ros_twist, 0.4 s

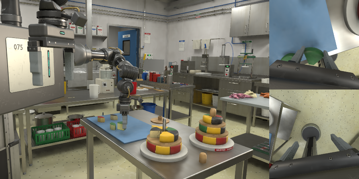R 346 -170 383, 0 0 -100, 0 -100 0, 110. L 314 450 71, 0 0 -100, 26 -96 0, 61. Base. Camera 680 -618 439, -28 95 -15, 96 29 2

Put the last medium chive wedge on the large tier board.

right_twist: {linear: {x: 0.000, y: 0.000, z: 0.000}, angular: {x: 0.00, y: 0.00, z: 0.00}}
right_gripper: {position: 0.110}
left_twist: {linear: {x: 0.095, y: -0.124, z: 0.064}, angular: {x: 0.00, y: 0.01, z: -1.66}}
left_gripper: {position: 0.058}
cmd_vel: {linear: {x: 0.000, y: 0.000}, angular: {z: 0.000}}
